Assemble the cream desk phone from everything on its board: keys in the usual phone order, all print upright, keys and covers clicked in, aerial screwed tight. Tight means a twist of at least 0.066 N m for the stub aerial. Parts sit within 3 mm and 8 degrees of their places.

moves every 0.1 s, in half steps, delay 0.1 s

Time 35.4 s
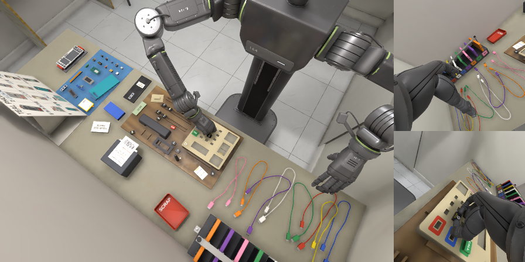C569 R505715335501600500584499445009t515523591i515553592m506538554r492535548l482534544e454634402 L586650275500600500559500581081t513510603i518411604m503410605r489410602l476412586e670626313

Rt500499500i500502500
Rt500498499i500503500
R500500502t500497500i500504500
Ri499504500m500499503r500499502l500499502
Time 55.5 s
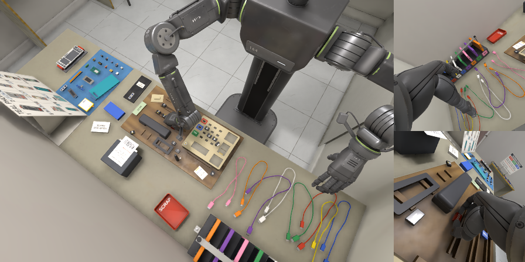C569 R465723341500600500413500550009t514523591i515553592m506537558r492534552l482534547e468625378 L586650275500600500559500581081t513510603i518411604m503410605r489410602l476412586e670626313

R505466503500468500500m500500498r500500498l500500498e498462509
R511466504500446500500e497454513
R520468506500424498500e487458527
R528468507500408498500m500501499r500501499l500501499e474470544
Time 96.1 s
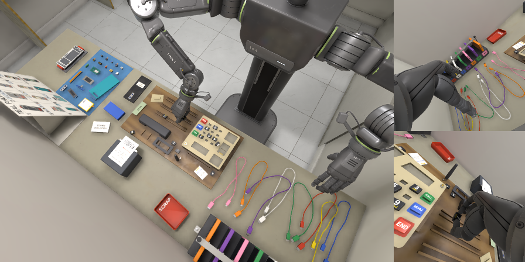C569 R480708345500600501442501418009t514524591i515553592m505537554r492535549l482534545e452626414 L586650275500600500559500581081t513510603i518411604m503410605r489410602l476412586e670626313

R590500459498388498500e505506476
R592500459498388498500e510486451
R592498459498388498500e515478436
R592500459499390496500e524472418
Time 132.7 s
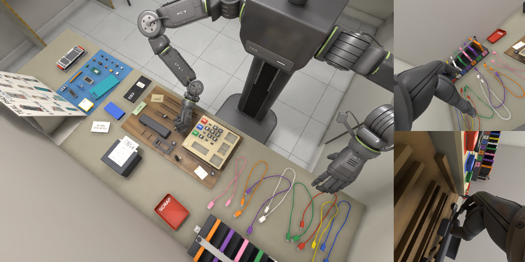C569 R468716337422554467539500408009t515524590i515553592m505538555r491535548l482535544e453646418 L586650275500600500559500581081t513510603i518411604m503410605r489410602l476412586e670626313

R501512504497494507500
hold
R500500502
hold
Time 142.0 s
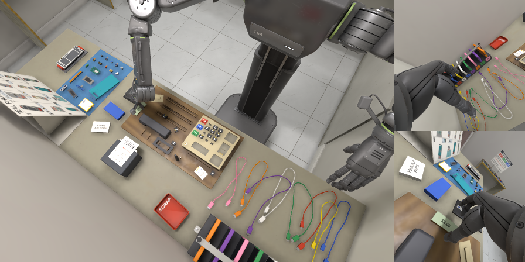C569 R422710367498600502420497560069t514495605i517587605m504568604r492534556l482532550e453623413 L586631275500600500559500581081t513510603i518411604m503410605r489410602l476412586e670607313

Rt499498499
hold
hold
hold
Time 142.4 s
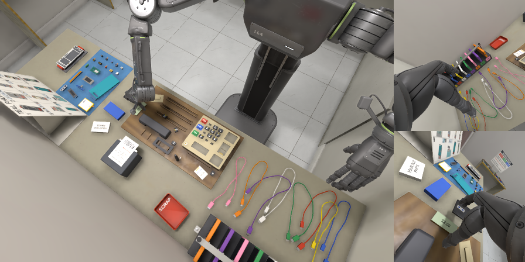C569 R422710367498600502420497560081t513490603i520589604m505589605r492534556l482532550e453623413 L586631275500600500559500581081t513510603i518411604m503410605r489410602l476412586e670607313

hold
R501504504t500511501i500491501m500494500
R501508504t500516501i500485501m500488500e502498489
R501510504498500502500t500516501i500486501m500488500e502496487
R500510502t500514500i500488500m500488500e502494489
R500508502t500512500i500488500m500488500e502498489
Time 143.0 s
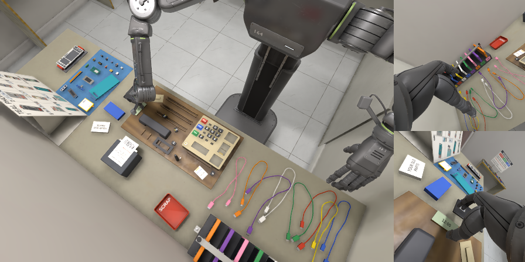C569 R422711367497600502420496560058t513506604i520574605m505578605r492534556l482532550e453623412 L586631275500600500559500581081t513510603i518411604m503410605r489410602l476412586e670607313

R500508502t500506500i500490500m500488500
R500506502t500504500i500495500m500495500
R501508504i500498500m500495500
R500506502t500503500i500498500m500499500
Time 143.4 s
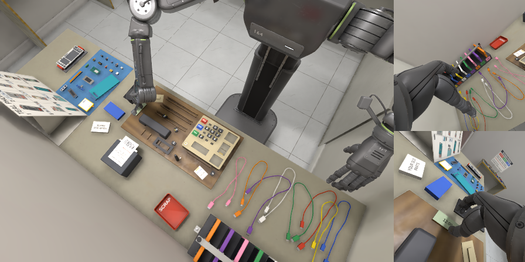C569 R422713367497600502420496560038t513514604i520564605m505566605r492534556l482532550e453623411 L586631275500600500559500581081t513510603i518411604m503410605r489410602l476412586e670607313

R500504502t499500500i500499500m500498500
R500502502t500502500i500498500m500499500
Rt499500500i500501500
Rt500501500m500499500
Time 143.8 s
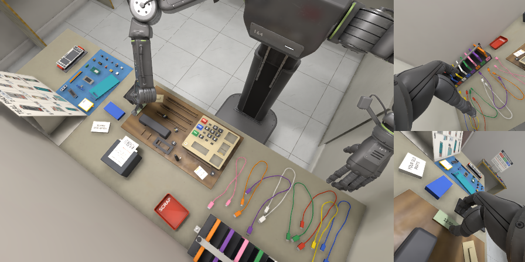C569 R422714367497600502420496560034t513516604i520562605m505564605r492534556l482532550e453624410 L586631275500600500559500581081t513510603i518411604m503410605r489410602l476412586e670607313

Rt500499500i500501500
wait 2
R502518500500498498500
R502536500
R502544500t500501500
R502540502
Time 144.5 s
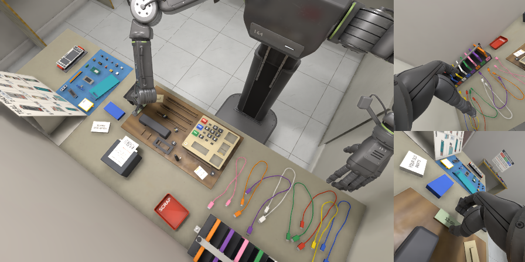C569 R422716367497600502420497559035t512515604i520563605m505563605r492534556l482532550e454625410 L586631275500600500559500581081t513510603i518411604m503410605r489410602l476412586e670607313

R502528502500500500500
R500518502t500502500i500497500m500497500
R500510502t500505500i500495500m500495500
Ri500495500m500495500
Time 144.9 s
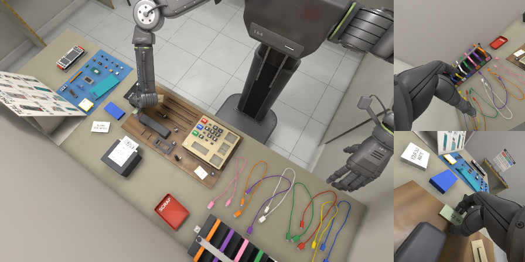C569 R422722367498600502420497559034t513516604i520563605m505563605r492534556l482532550e455629408 L586631275500600500559500581081t513510603i518411604m503410605r489410602l476412586e670607313

Rt500505500i500495500m500495500
Rt500505500i500495500m500495500
Rt500503500i500499500m500499500
Rt501508498i499498499m500498499r500500499l500500499
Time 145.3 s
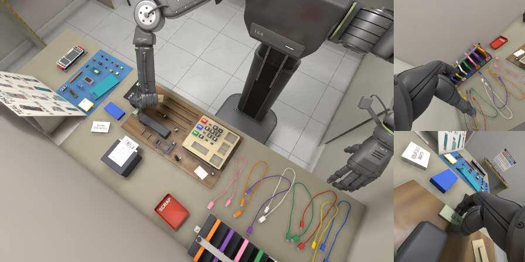C569 R423722367498600502420497559027t512518605i520557606m505557605r492534556l482532550e455629407 L586631275500600500559500581081t513510603i518411604m503410605r489410602l476412586e670607313

Rt501513497i499496498m500496498r500500497l501500498
Rt501514497i499495499
R501498504i500494499m500495498l501501498
R499492504r500500498l501500498
R499478504t501514497r500500498l500500498
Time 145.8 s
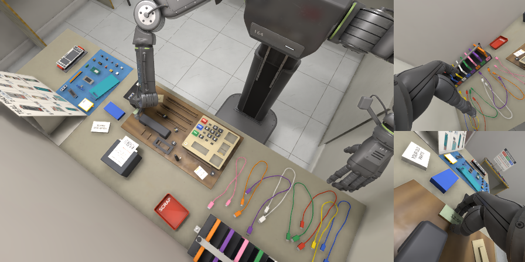C569 R423722366498600502419497559025t512519604i520557605m505557605r492534553l483533548e455629407 L586631275500600500559500581081t513510603i518411604m503410605r489410602l476412586e670607313

R502462500500498500500m500494498r500500498l500500498
R518442490500486500500e487460517
R538428476500470500500t502513497r500500498l500500498e487450515
R572434453500450500500e491450504
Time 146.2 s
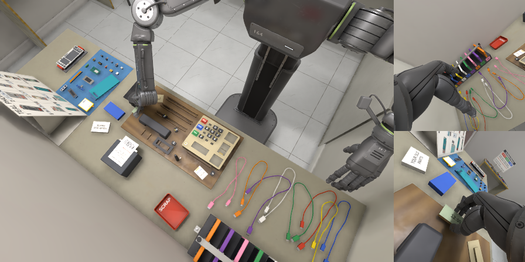C569 R423719367498600502419497559025t512519604i521557605m506557605r492534551l482533546e454626410 L586631275500600500559500581081t513510603i518411604m503410605r489410602l476412586e670607313

R600448432500434500500
R622468418500426500500m499494498r500501498l500501499
R631482410500422500500e512492451
R634492409500422500500e518498439
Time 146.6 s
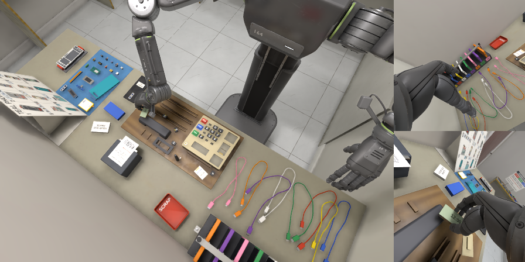C569 R437708356497600501404497528025t513519604i521557605m506557605r492534549l482533544e453619409 L586631275500600500559500581081t513510603i518411604m503410605r489410602l476412586e670607313

R634498407500420498500e523498432
R634500407500420498500e528498427
R634500409500420498500e532500426
R636500409500422498500e536500425
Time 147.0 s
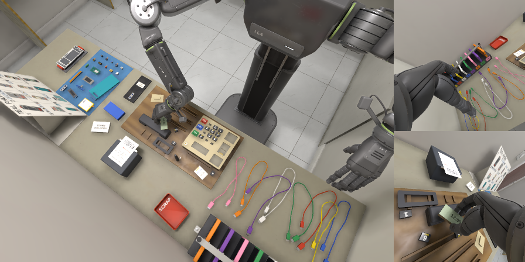C569 R459707340497600500402497483025t513519604i521557605m505557605r492535548l482534543e456618398 L586631275500600500559500581081t513510603i518411604m503410605r489410602l476412586e670607313

R634498409500422498500e540502426
R631500410500424498500e544504428
R622500416500428498500e544508436
R602506430500440498500e537516452
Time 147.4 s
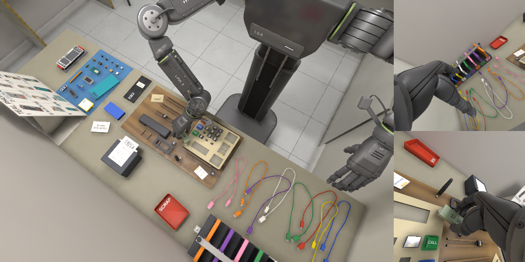C569 R481707324497600499419497442025t513519604i521557605m505557605r492535548l482534543e462619386 L586631275500600500559500581081t513510603i518411604m503410605r489410602l476412586e670607313

R579510447498452498500e527526470
R548518468498468498500e517528484
R525520485498480498500e511528494
R509516494
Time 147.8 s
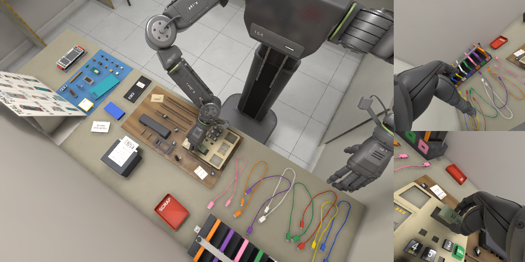C569 R495709314498600498440498420025t513519604i521557605m505557605r492535548l482534543e468622379 L586631275500600500559500581081t513510603i518411604m503410605r489410602l476412586e670607313

R504508499
hold
hold
hold
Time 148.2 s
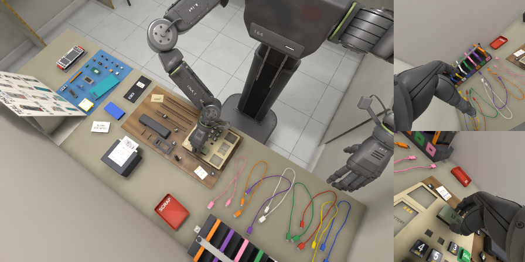C569 R497711312499600498443497418025t513519604i521557605m505557605r492535548l482534543e468624379 L586631275500600500559500581081t513510603i518411604m503410605r489410602l476412586e670607313

hold
hold
hold
R496498503
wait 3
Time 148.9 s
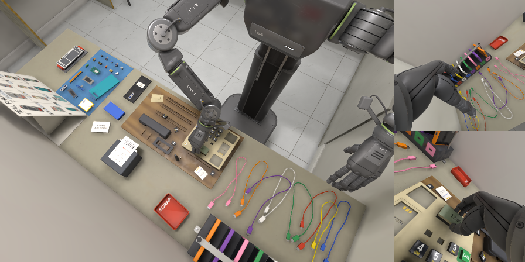C569 R496711312499600498443497418025t513519604i521557605m505557605r492535548l482534543e468624379 L586631275500600500559500581081t513510603i518411604m503410605r489410602l476412586e670607313

R499502506495498503500
R500504508491496504500
R500508508
R499512506494498501500
R499514504
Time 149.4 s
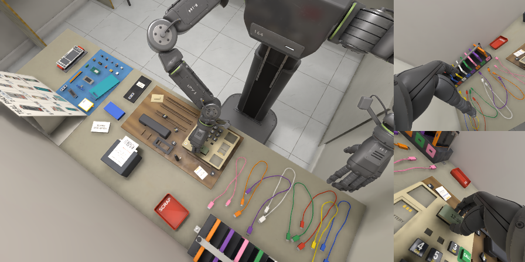C569 R496711313497600494445494417025t513519604i521557605m505557605r492535548l482534543e468625380 L586631275500600500559500581081t513510603i518411604m503410605r489410602l476412586e670607313

R500514502
R500510502
Rt501510498i499495499m500496499r500501500l500501500
Rt500503500i500498500m500498500
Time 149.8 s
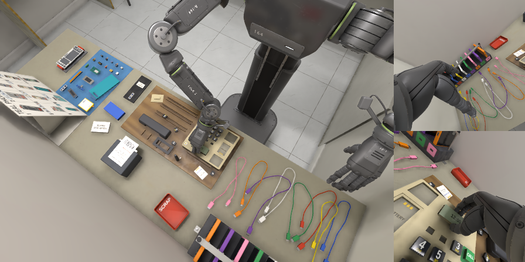C569 R496714313497600493445493417025t513520604i521557605m505557605r492535548l482534543e468627380 L586631275500600500559500581081t513510603i518411604m503410605r489410602l476412586e670607313

R498504502t500499500i500501500m500501500r500499500l500499500
Rt500498500i500501500r500499500l500499500
Rt500497500i500502499m500501499
Rt500497500m500502499
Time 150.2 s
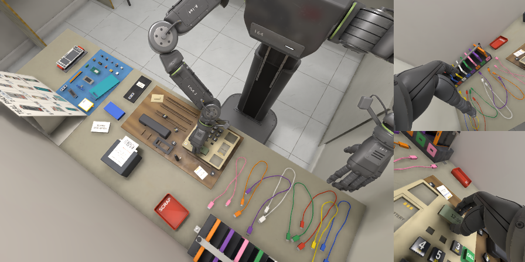C569 R496714313497600493445493417027t513519604i521559606m505559606r492534548l482534543e468627380 L586631275500600500559500581081t513510603i518411604m503410605r489410602l476412586e670607313

Rt500493501i500507500m500506500r500500501l500500501
Rt500490500m500507500l501499502
Rt500489500r500500504l501499504
Rt500489500i499502500m500502500
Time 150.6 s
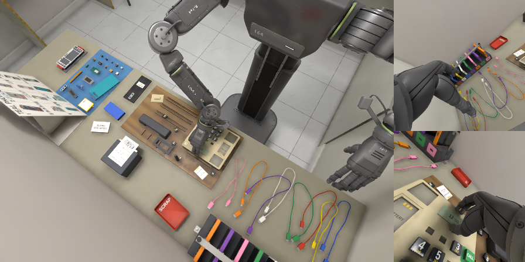C569 R496714313497600493445493417034t513518604i521564606m505564605r492534549l482533544e468627380 L586631275500600500559500581081t513510603i518411604m503410605r489410602l476412586e670607313

Rt500491500
R501496504t500492501r500500502l500500501
R501488504t500492501l500500501
R499470504r500500502l500500501e494476499
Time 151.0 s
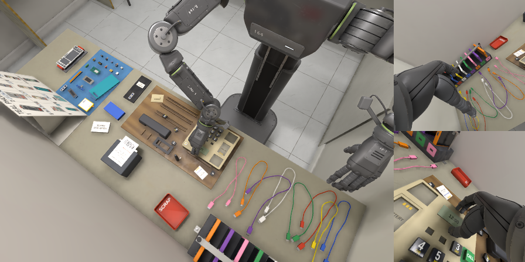C569 R496714313497600493445493417041t513513604i520566606m505566605r492534552l482533547e468627380 L586631275500600500559500581081t513510603i518411604m503410605r489410602l476412586e670607313

R493448504500500500500t500502500l500500501
R476420503502500500500t500506500r500500502l500500502
R451400502504500499500t500506500e469424529
R415398503506502499500t500504500e459414547
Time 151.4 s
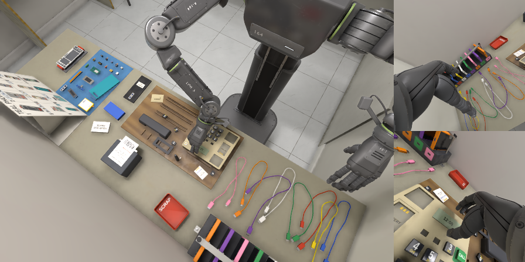C569 R496708313497600493445493417047t513507605i520566606m505566605r492534554l482533548e466622381 L586631275500600500559500581081t513510603i518411604m503410605r489410602l476412586e670607313

R383408506505502497500e459420559
R358432507505502497500e458444574
R346452505505502497500e462472575
R354474505e473488559
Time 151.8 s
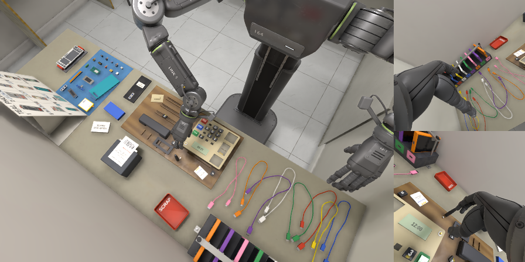C569 R478691314498600497444496417042t513512605i520566606m505566605r492534555l482533550e459609391 L586631275500600500559500581081t513510603i518411604m503410605r489410602l476412586e670606313

R373484506504502499500e483496538
R401496504
R429504504502502500500
R458504505
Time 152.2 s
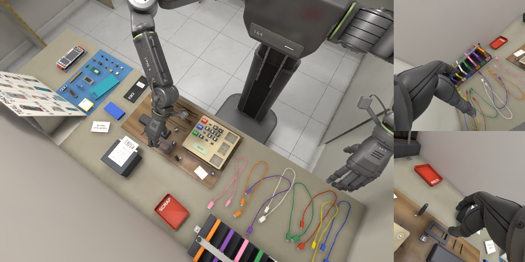C569 R458688314500600499444499417042t513512605i520566606m505566605r492534555l482533550e455607399 L586631275500600500559500581081t513510603i518411604m503410605r489410602l476412586e670607313

R480502504
hold
hold
hold
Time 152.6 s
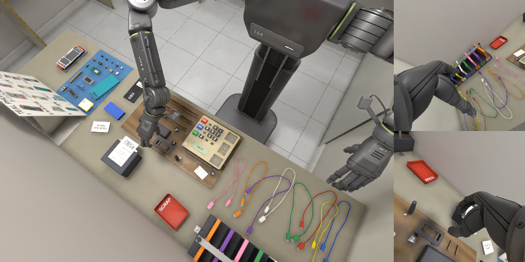C569 R451689315500600500443500418042t513512605i520566606m505566605r492534555l482533550e455608400 L586631275500600500559500581081t513510603i518411604m503410605r489410602l476412586e670607313

hold
hold
R502500502
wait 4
Rt500498500i500503500m500496499
